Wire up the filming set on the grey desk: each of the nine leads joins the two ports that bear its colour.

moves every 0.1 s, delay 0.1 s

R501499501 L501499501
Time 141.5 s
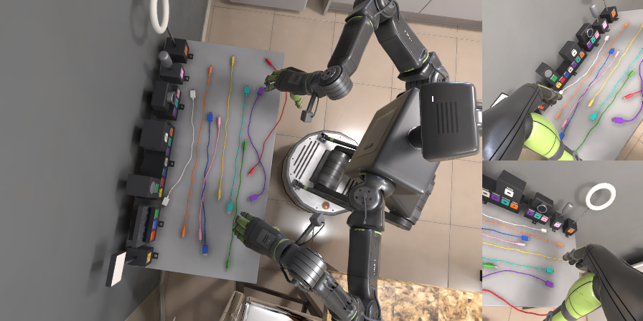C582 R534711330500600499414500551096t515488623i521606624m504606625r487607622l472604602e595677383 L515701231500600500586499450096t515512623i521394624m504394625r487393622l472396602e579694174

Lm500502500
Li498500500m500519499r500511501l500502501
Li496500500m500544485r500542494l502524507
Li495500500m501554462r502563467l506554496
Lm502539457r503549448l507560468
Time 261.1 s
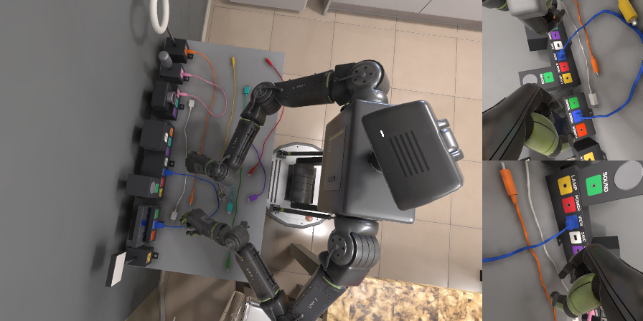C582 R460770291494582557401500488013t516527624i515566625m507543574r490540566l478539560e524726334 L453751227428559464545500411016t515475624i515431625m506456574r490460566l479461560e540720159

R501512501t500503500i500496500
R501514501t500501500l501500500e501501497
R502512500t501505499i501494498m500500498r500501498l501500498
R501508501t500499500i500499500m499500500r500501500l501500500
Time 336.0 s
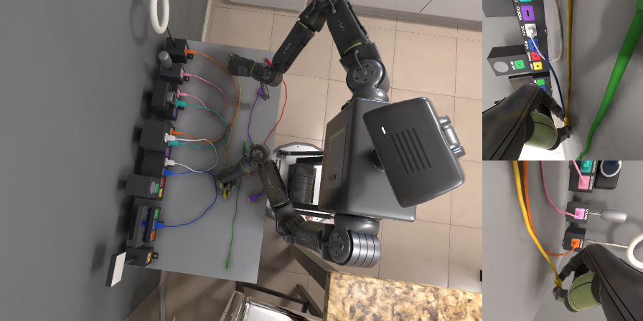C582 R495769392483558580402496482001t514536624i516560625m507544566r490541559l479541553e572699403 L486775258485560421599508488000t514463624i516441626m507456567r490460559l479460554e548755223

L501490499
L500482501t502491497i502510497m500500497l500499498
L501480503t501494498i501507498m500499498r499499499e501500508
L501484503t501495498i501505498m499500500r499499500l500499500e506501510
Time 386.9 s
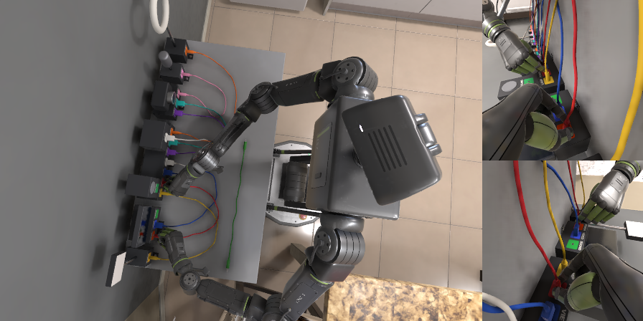C582 R432768265422560516480501402000t515536624i516555626m507545563r489543556l478542551e523735338 L427768218418555517480500402001t515466624i516443626m506456574r490460566l478461559e530723164

Lt503470487i505527486
Lm500500497r500500497
Li502527486m500500497r500500497l501499498
L501498502t505472488m500500497l501499498
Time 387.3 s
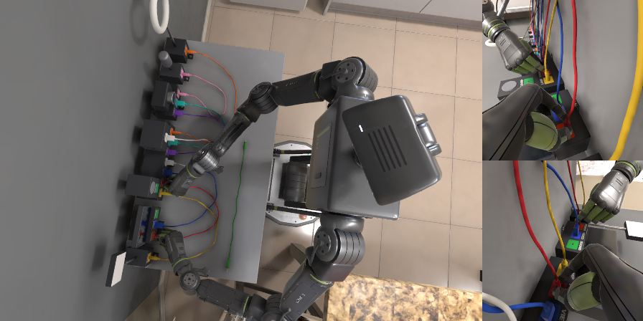C582 R432768265422560516480501402000t515536624i516555626m507545563r489543556l478542551e523735338 L427768218418555517480500402000t514464624i517444625m507456570r490460562l479460556e530723164

Lm500500497r500500497l500500498
Lt505472487m500500497l500500498
L500498501500499499500t505471487m500500497r500499497l500500498
L498497502499497497500
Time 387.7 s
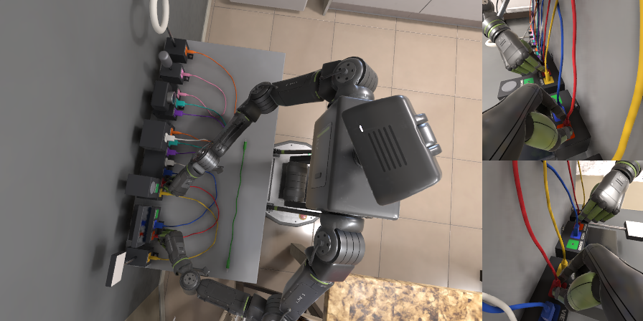C582 R432768265422560516480501402000t515536624i516555626m507545563r489543556l478542551e523735338 L427768218418555517480501402000t515464624i516444625m507456566r490460559l479460553e530723164

L496495503499495495500m500500497l500499498
L495494503500494495500e491489497
L495495502500495497500m500499498r499499499
L495496501
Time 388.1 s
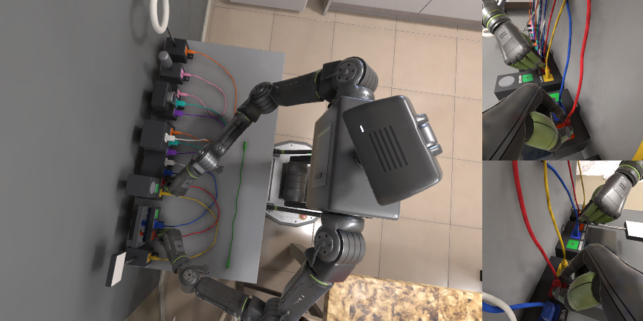C582 R432768265421560516480501402000t515536624i516555626m507545563r489543556l478542551e523735338 L427767219422561511487501401000t516464624i516444625m507456563r490459557l478459551e527719162

hold
Lr500498499l500499499
hold
L495496500
L493496500
L491495499
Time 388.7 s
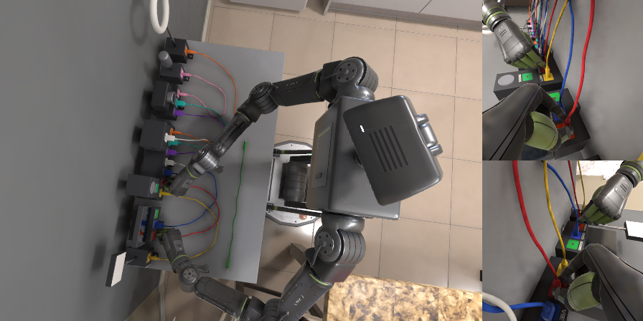C582 R432768265421560516480501402000t515536624i516555626m507545563r489543556l478542551e522735338 L427767219422562510487501401000t516464624i516444625m507455563r490457556l478458550e527718162

L490495499
L488495499
L487495499500498502500
L486495499
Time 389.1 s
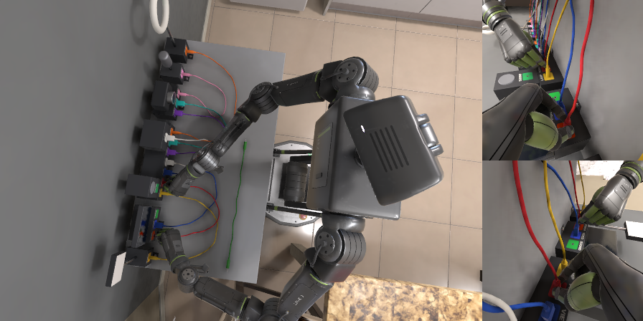C582 R432768265421560516480501402000t515536624i516555626m507545563r489543556l478542551e522735338 L426767219422562511487501401000t519464624i517444625m507455563r490457556l478458550e526719163

L484495498
hold
L489496498
L492498499499499502500
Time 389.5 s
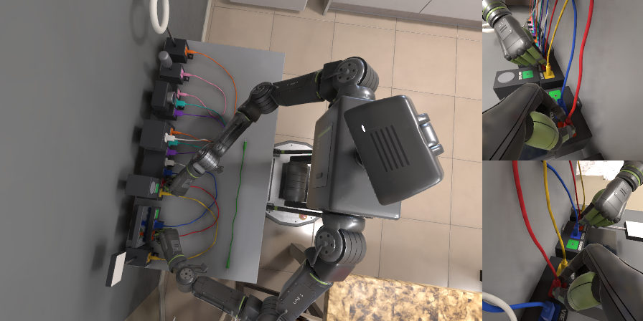C582 R432768265421560516480501402000t515536624i516556626m507545563r489543556l478542551e522735338 L425767219422562511487501401000t520464624i517444625m507455563r490457556l478458550e525719164

L497499500499499501500
L499500500500500500500
L499500501
L498500501
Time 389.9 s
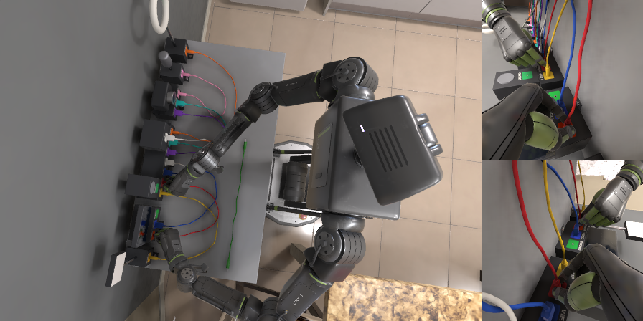C582 R432768265422560516480501402000t515536624i516555626m507545563r489543556l478542551e522735338 L425767219423562511486500401000t519465624i516445625m507455563r490457556l478458550e526719163

hold
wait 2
R500499502t503516495i503484494 L498499501t500484495i502514495
R500498502t500501500i500499500 L498497501t500501500i500501500
R502493502t500498500i500502500 L500493501t500502500i500498500
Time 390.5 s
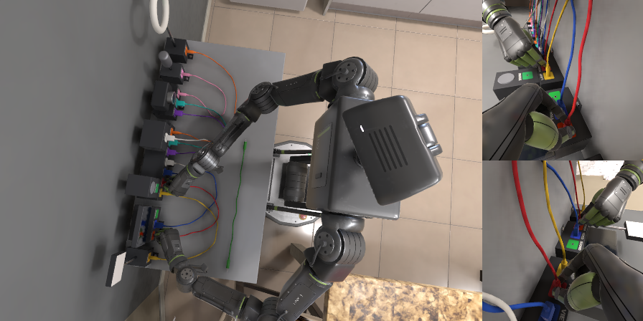C582 R432768265422560516480501402001t515535625i516556626m507545563r489543556l478542551e522735338 L426767219423562511487500401002t519466625i516444625m507455563r490457556l478458550e526719163

R504487502t500496499i499504499 L502487501500499501500t500503500i500496500
R509477501t500494500i499506499m500500502r500499502l500499501 L507477500
R516472500500501500500t500497500i499505499m500497504r500500504l501498505 L514472499500498500500t499502500i499497500m500500502r500501502l500501501
R518476502500504500500m500499504r500499504l500499503 L516476498501496499500t498501499i499498500m500502504r500503503l500501503
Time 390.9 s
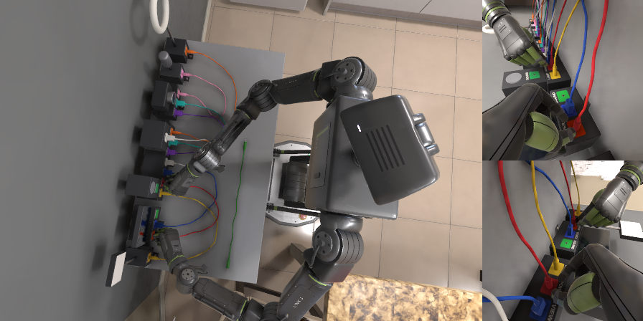C582 R435760266422560517480501402008t515530624i515562625m507545565r490542558l478541553e523735341 L428759219422562509489500401006t519469625i516440625m507455563r490457556l478458551e528713159

R517485505499507499500m500498505r501497504l501498503 L515484498501494498500t497500499i499498500m500503505r500503505l501502506
R516489506499508499500m500498504r501498504l501498503 L513489497501493498500t498500500m500501506r500501506l501501504
R515490507499508499500m500499504r500498503 L512489497501493498500i500499500l501502503
R516492507499509499500r500500502 L513492497500492497500t499500500m500500503r500500502l501501503
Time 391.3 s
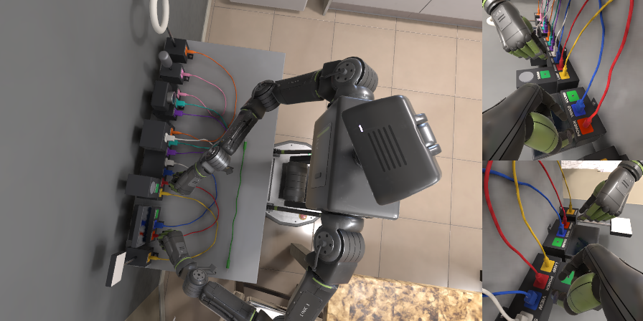C582 R442755268425561524469500405007t515531624i515563625m507542571r490540563l479538557e526738341 L434754216424564502499502400007t516469624i515438625m507457570r490460563l479460556e532706153

R516495508500509499500m500500502r500500502l500500502 L513494497500492497500m499500502r500500502
R516496508500509500500m500501502 L513495498501492497500m499500502r500500502l500500502
R515496508499510500500 L513496498502491497500m500500502r500500502e506488494
R515496508499510499500r500501501l500501501 L513496498501491497500m500499502l500500501
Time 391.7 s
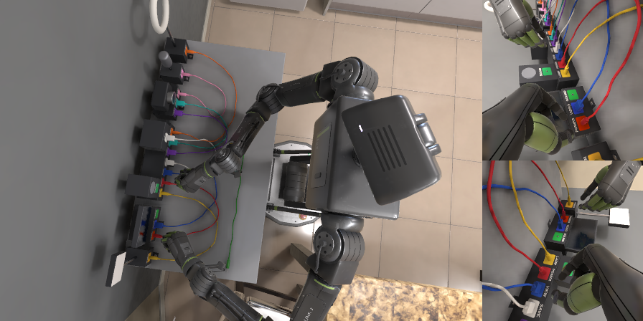C582 R449754272429562534456499410007t515531624i515563625m507543573r490540565l479538559e531742339 L439753214427568493512503401007t515469624i516438625m506457573r490460565l479461559e535700150

R516496508499509499500m499501501 L513495498501492497500
R516496508499509499500 L513496498501492497500m500499501
R516497508500510499500 L513496497501491498500
R515497508500510499500 L513497497501491498500
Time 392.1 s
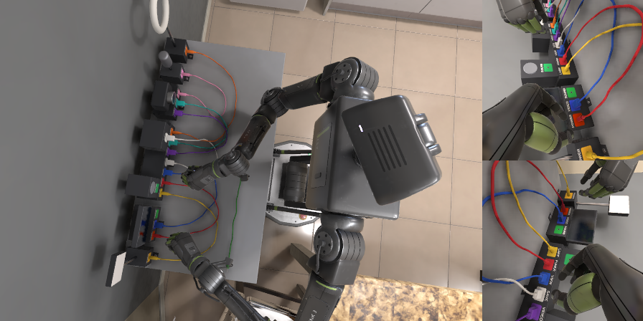C582 R455752275436564543444499417008t515531624i515563625m506543574r490541566l478539560e535745336 L444751212431571485524503403007t515469624i516438625m506456574r490460566l479461559e538698148

R516498508500509500500 L513498497500491497500
R515498509500509500500 L513497497500491498500
R516499509500510499500 L514497497500490498500
R522499512499514500500 L518498495500487498500
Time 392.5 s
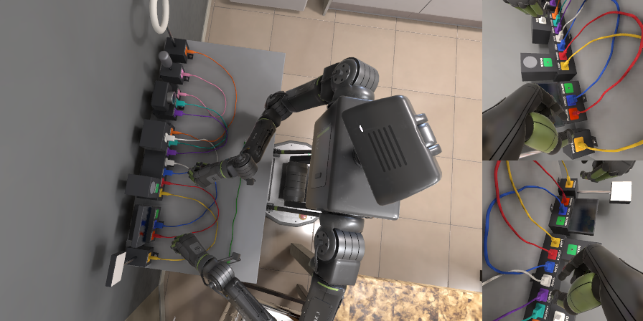C582 R462752279443564551433499426008t515531624i515563625m506543574r490541566l478539560e538748334 L450751210436573476538503408007t515469624i516438625m506456574r490460566l479461559e542697147

R528500514500517500500 L523499493500484498500
R530501516501519500500 L525500493499482499500
R530502516501519500500 L525501492498481500500
R530504517501519501500e513506491 L525503492498481501500
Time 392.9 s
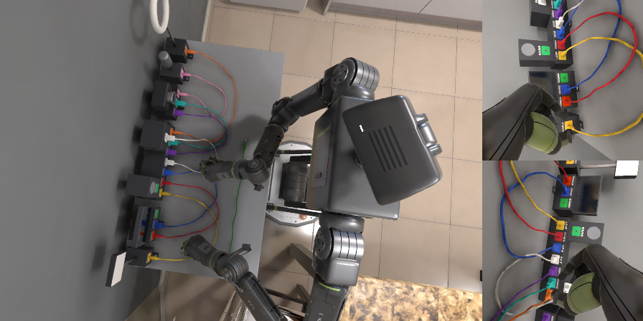C582 R475753286458564564416499446008t515531624i515563625m506543574r490541566l478539560e546751329 L460751205445574460561502421007t515469624i516438625m506456574r490460566l479461559e545697146

R529506517501519501500e507503495 L524503492498482501500
R529507517502519501500e507503495 L524504493497482502500
R529507517502520501500e505502496 L524505492496482503500
R530508517502519501500e510503494 L524506492495482503500
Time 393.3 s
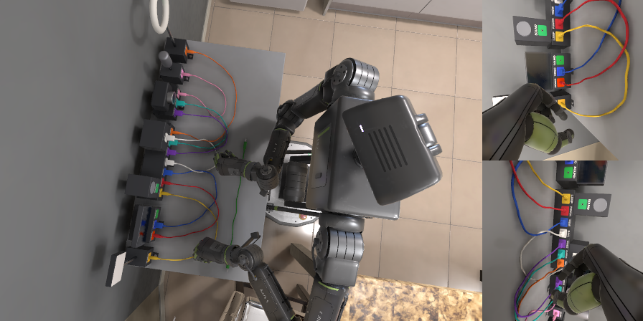C582 R488756293477562575404498472008t515531624i515563625m506543574r490541566l478539560e549753328 L470753200456571444580502440007t515469624i516438625m506456574r490460566l479461559e547703147

R529508517503519501500e525508487 L524507492495482503500
R529510517503519501500e538510480 L524508492495482503500
R528512516502518501500e540508481 L524507492495482504500
R521517513502514501500e529505490 L523508492495483504500
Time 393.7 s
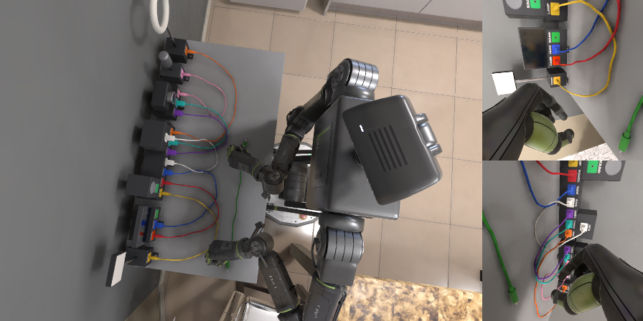C582 R502760300497559580400497499008t515531624i515563625m506543574r490541566l478539560e563757322 L481756196470565430593504463007t515469624i516438625m506456574r490460566l479461559e551715152

R514523509501510501500 L522512492495483503500
R507521506501505500500 L517518494496487502500
R503515503e501500504 L512522496497491502500
R500507501e497500503 L507520498498495501500
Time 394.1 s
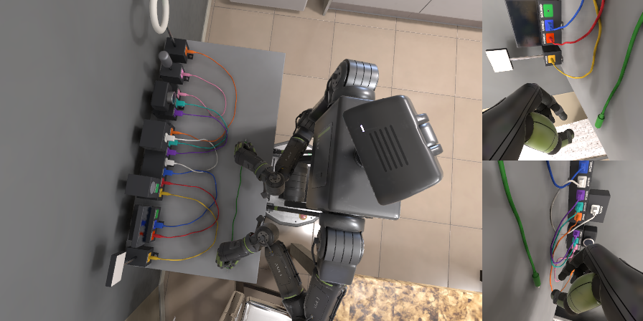C582 R506768302505558581400496509008t515531624i515563625m506543574r490541566l478539560e568758322 L489763192482560422598507482007t515469624i516438625m506456574r490460566l479461559e555725157

Re498500501 L502514500
R500500500 L500506501
L500501501
hold
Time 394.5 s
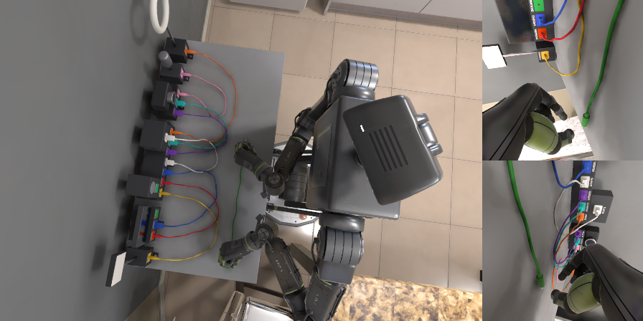C582 R506769302505558581400496508008t515531624i515563625m506543574r490541566l478539560e568758323 L489767192483560422598507484007t515469624i516438625m506456574r490460566l479461559e556727158

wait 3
R500500501 L499499501
R499500501
hold
hold
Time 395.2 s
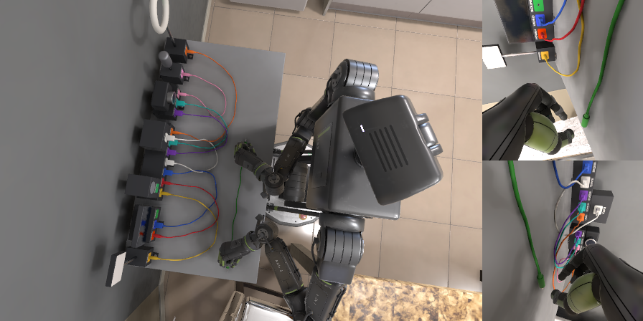C582 R506769302505558581400496508008t515531624i515563625m506543574r490541566l478539560e568758323 L489767192483560422598507484007t515469624i516438625m506456574r490460566l479461559e556727158

hold
R500504500500501500500 L500504500500499500500
R501509500e497500502 L500509500
R501514501e496500506 L500515501
R500517501e495500506 L499518501500499500500
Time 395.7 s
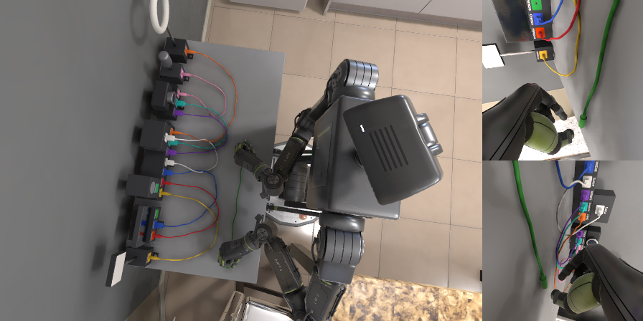C582 R506772302505558581401496509008t515531624i515563625m506543574r490541566l478539560e567758324 L489770192484560422599507485007t515469624i516438625m506456574r490460566l479461559e556728159

R500516501499501500500e496499504 L500516501
R500511501e496499503 L500511501
R500505501 L500505501
hold
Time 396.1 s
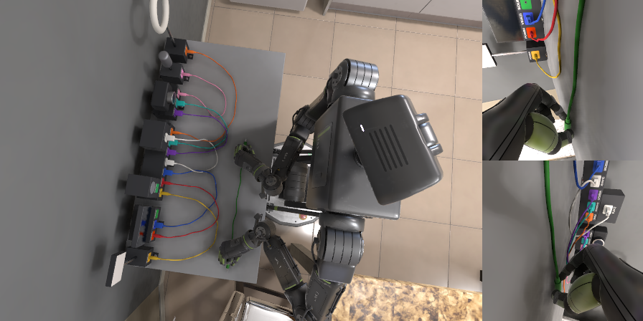C582 R506778302506558581401496510008t513531624i515563625m506543574r490541566l478539560e565757325 L488776192484560421599507486007t513469624i515438625m506456574r490460566l479461559e557730161

Rt502501500 L501501500t502497500i500502500
Rt503505499i501496499m500500499r500500499l501500499 Lt502493499i501506499m500500498r500500498l500500498
Rt503509498i501492498m500500497r500500497l501500497 Lt503489497i502511497m500500497r500500497l501500497
R500502501t503511497i502490497 L500502500t503490497i502511497m500500497r500500497
